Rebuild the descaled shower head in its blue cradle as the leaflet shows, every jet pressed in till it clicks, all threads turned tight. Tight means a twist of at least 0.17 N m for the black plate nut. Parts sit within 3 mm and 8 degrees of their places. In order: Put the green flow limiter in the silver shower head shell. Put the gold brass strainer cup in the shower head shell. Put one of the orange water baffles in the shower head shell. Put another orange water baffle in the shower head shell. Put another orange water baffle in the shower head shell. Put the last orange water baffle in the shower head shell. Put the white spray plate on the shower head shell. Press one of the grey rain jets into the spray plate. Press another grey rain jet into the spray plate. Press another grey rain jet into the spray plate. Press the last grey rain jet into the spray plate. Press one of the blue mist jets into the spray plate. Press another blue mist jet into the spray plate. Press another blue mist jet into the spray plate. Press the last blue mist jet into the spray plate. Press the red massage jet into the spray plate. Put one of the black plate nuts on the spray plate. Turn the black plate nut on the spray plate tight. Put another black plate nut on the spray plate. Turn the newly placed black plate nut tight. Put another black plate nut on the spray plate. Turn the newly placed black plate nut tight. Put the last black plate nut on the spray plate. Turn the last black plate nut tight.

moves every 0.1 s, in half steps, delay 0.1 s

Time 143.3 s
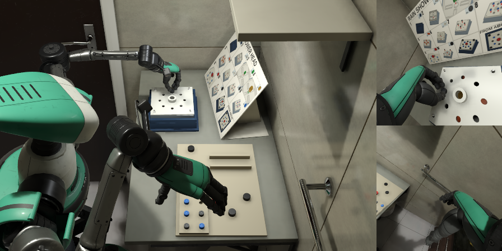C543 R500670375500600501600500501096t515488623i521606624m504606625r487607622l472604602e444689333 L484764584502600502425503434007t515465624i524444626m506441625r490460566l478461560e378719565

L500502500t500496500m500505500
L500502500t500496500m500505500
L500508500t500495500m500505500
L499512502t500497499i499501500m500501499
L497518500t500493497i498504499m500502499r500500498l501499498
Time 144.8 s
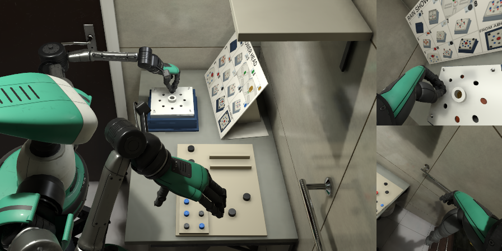C543 R500670374500600501600500501096t515488623i521606624m504606625r487607622l472604602e444689333 L483766584503600502425504434000t515459624i524451625m506450623r490460559l479460553e378719565

L499502502t500513500i500487500m501485502l500501504
L500492500t501515501i501484501m500484502
L500484500t500515501i500487500m500486502r500500502l500500502
L500474494t500505501i500494500m499495501r500500502l500500502
L504472477500504500500i499499499m500500501r500500502
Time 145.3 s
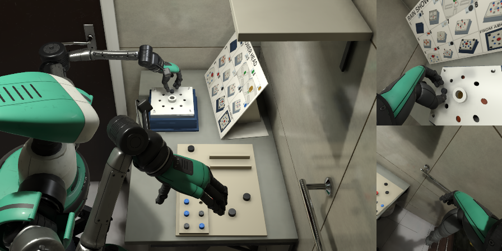C543 R500670375500600501600500502096t515488623i521606624m504606625r487607622l472604602e444689334 L483763583502600502425503434028t515475624i524433625m506431625r490460564l478460558e378718565

L509474458500510500500t500498500i500501500m500502500r500500502e503508503
L515482436500518500500l501500501
L517490418500522500500
L519496403500524500500
L520500396499526502500
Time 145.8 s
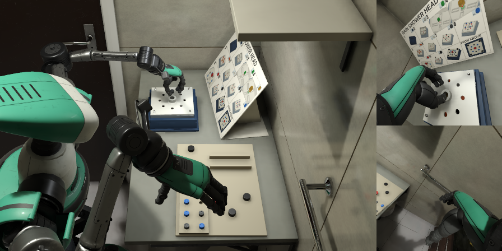C543 R500670375500600501600500501096t515488623i521606624m504606625r487607622l472604602e444689333 L487759565503600502415504447025t515473624i524434625m506433625r490460566l479461559e381719566

L521502392499528502500
L521504395500528500500e541506511
L521506395500528500500e545508512
L521504395498528499500
L520508393497526500500
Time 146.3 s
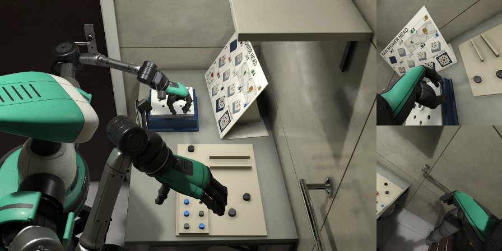C543 R500670375500600501600500501096t515488623i521606624m504606625r487607622l472604602e444689333 L493760537503600502404503471024t515473624i524434625m506433625r490460566l479461559e392720569

L521506395497526500500
L521508395500528500500
L521510395500528500500
L521510395500528500500
L522510393498526499500
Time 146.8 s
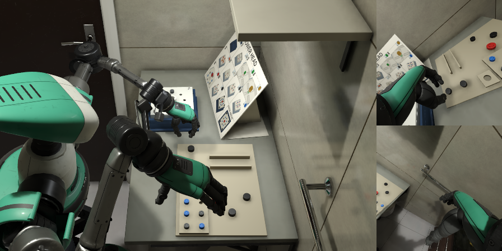C543 R500670375500600501600500501096t515488623i521606624m504606625r487607622l472604602e444689333 L498762509503600501400503495024t515473624i524434625m506433625r490460566l479461559e414721569

L521510395498526499500e589506481
L520510393498528499500e591504473
L521510395498528499500e591506467
L518516395499528502500e590510458
L521514395500526500500
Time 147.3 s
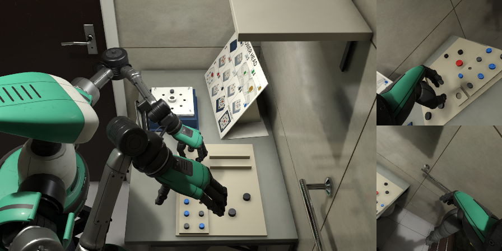C543 R500670375500600501600500501096t515488623i521606624m504606625r487607622l472604602e444689334 L504765480503600500402503521024t515473624i524434625m506433625r490460566l479461559e439723561

L520514396498526499500
L518516398498526499500
L518518405498526499500
L516520416498522499500e554508446
L514522431498518499500e542506454
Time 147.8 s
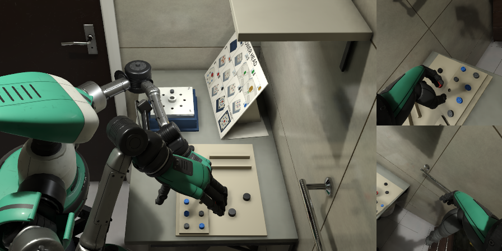C543 R500670375500600501600500501096t515488623i521606624m504606625r487607622l472604602e444689333 L509770454503600499410503543024t515473624i524434625m506433625r490460566l479461559e458726546

L510524448500514500500
L507526464500510500500
L503524481
L501518496
hold
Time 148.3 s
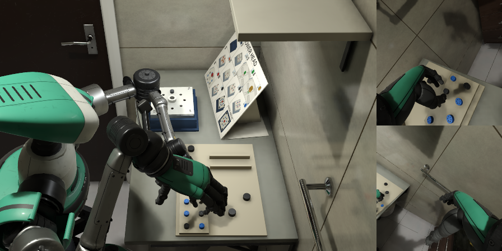C543 R500670375500600501600500502096t515488623i521606624m504606625r487607622l472604602e444689333 L511776445502600499413503549024t515473624i524434625m506433625r490460566l479461559e463729540

L499502502
hold
L500500500
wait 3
L500506500
L500512500499500502500
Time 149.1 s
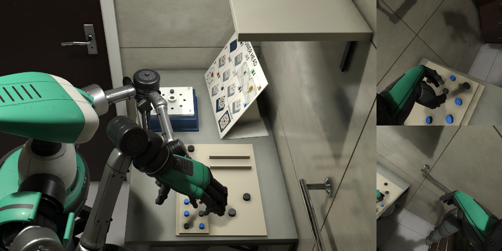C543 R500670375500600501600500501096t515488623i521606624m504606625r487607622l472604602e444689333 L511777446503600499413503549024t515473624i524434625m506433625r490460566l479461559e463729540

L500520500
L502522501
L500520500
L499514502
L499508502
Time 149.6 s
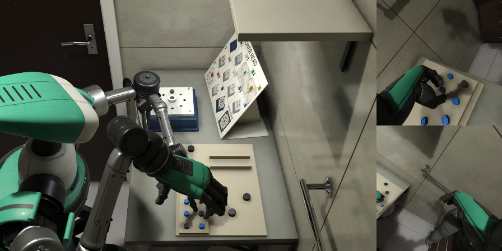C543 R500670375500600501600500501096t515488623i521606624m504606625r487607622l472604602e444689333 L511782446502600498413502549024t515473624i524434625m506433625r490460566l479461559e462732540

L500504500
hold
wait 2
L500502500500502500500t500496500i500505500m500505500
L500500500
Lt500495500i500505500m500505500
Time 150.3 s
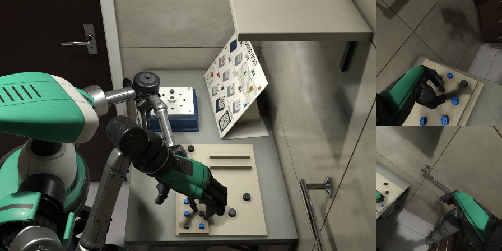C543 R500670375500600501600500502096t515488623i521606624m504606625r487607622l472604602e444689333 L511782446502600499413502550021t515472624i524436625m506436625r490460566l479461559e462732540

L500500500498498499500t500496500i500505500m500505500
Lt500496500i500505500m500505500
L500500500500500500500t500495500i500505500m500505500
Lt500499500i499502500m500501500
L500500500500498500500t501494498i499503499m500503498
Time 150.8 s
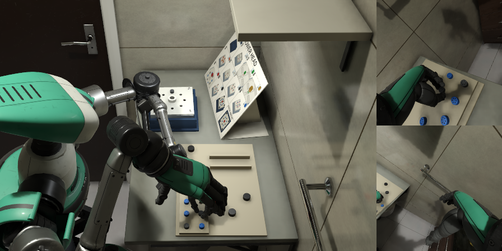C543 R500670375500600501600500501096t515488623i521606624m504606625r487607622l472604602e444689333 L511782446502600498413503549011t515468625i524442626m506441626r490460566l479461559e462732540

L499500502500500500500t501489496i498505498m500505497r500500497l500500497
Lt502485495i499507497m500507497
Lr500500497
L500496500t501487496r500500497l501499498
L498486499m499507497l501499498
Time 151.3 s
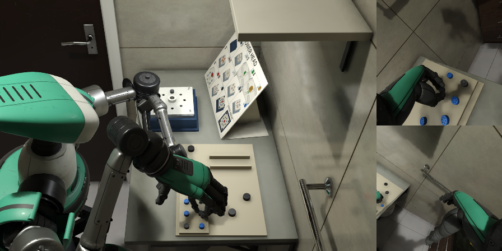C543 R500670375500600501600500501096t515488623i521606624m504606625r487607622l472604602e444689333 L511782446502600498413503549009t515466624i524443625m507442625r490460563l479460557e462732540

L499476502r500500497l500499498
L499466510500496500500
L501458524500492500500r500500497l500500498e490474518
L500460550500484500500
L499466572500476500500m500506497r500499498l500499498
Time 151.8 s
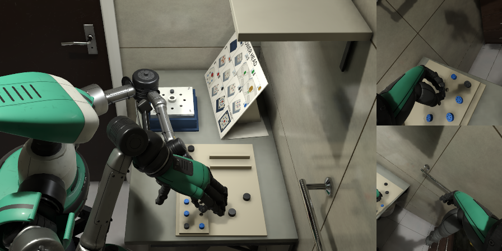C543 R500670375500600501600500502096t515488623i521606624m504606625r487607622l472604602e444689333 L511774449502600498411503546009t515466624i524443625m506442625r491460559l479459553e460728544

L497472590500470500500
L497476600500468500500
L496480604502466501500r499499499l500500499
L493480604502466501500e437482546
L489482603503466500500
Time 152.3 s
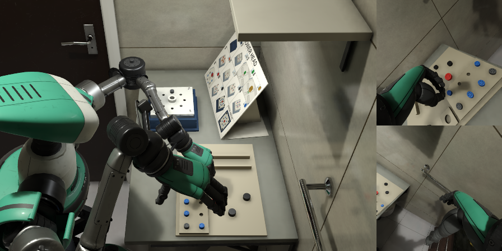C543 R500670375500600501600500502096t515488623i521606624m504606625r487607622l472604602e444689333 L510768474503600498402503519009t515466624i524443625m506442625r490458557l478458552e444724558

L484484602503466500500r500498499
L482484602502466501500
L479484603502466501500
L474486601500468500500
L470488600500468500500
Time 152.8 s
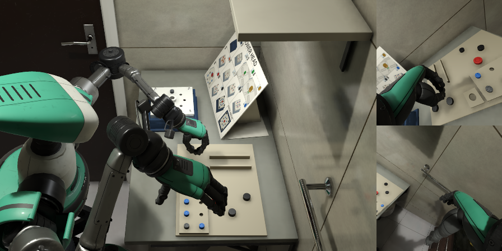C543 R500670375500600501600500502096t515488623i521606624m504606625r487607622l472604602e444689333 L505764502503600500401503487009t515466624i524443625m506442625r490457556l478459551e424722567

L467488598502468501500
L463488597502468501500
L460488597502468501500
L455490596502468501500
L454492595502470501500e419498497
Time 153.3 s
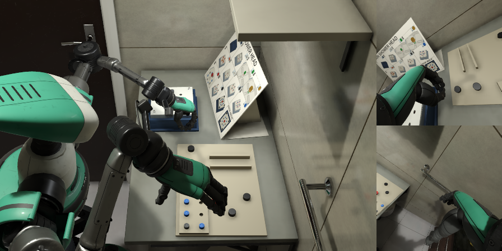C543 R500670375500600501600500502096t515488623i521606624m504606625r487607622l472604602e444688333 L495761528503600501409503459009t515466624i524443625m506442625r490457556l478459551e401719570

L452492593500470500500e418504491
L449494591500470500500
L448494589502470501500
L448496587502470501500
L449500582502472501500
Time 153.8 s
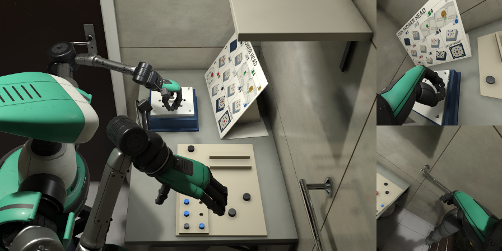C543 R500670375500600501600500501096t515488623i521606624m504606625r487607622l472604602e444689333 L482759553502600502424503435009t515466624i524443625m506442625r490457556l478459551e380719566

L455502572500476500500e449504480
L464506561500480500500
L471514546502486501500
L480520533502490501500
L489520517
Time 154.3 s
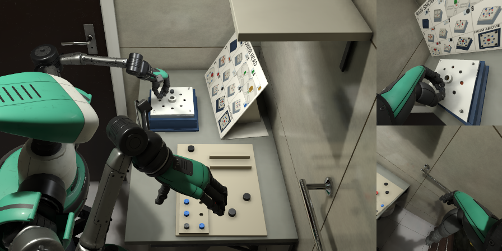C543 R500670375500600501600500502096t515488623i521606624m504606625r487607622l472604602e444689333 L472761569502600502437502422009t515466624i524443625m506442625r490457556l478459551e370719562

L496516505
hold
L501502498
hold
hold
